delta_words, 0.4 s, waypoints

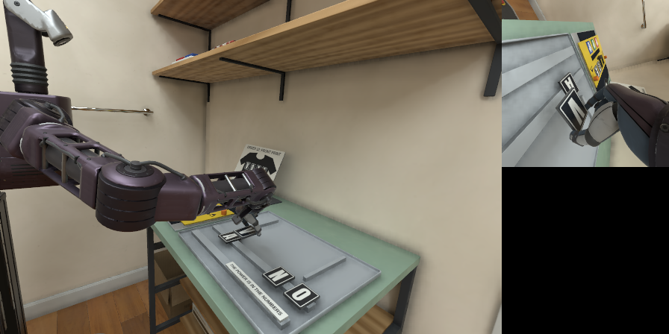R 23 313 631, 36 90 26, -59 0 81, 27, tips 13 12 104, 12 66 105, 6 37 55, -8 33 50, -18 33 45. Camera 1186, 1 21 98, 100 -6 0

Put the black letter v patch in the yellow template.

R left 50 away 90 tipaway 0 close 15t501512498i501488498m500501498r500501498l500501498
